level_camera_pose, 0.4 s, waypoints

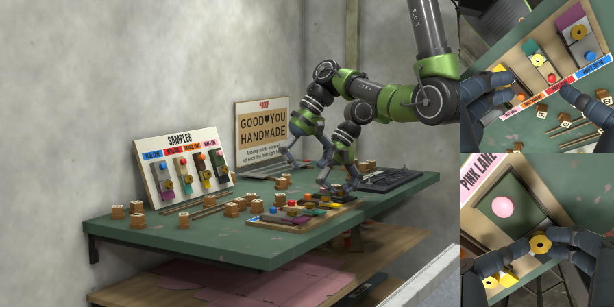R 299 403 1794, 5 100 2, 94 -5 34, 16, tips 0 -15 127, 12 18 130, -12 18 130. L 194 300 1648, 4 100 1, -97 4 -23, 51, tips 0 35 132, 12 -34 133, -12 -34 133. Base. Camera 435, 0 16 99, 100 1 0
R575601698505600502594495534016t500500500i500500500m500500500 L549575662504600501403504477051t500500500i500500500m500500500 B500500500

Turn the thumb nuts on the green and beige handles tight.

R575601698504600502594496534025t500494500i500506500m500505500 L549575662505600501403505477051i500499500
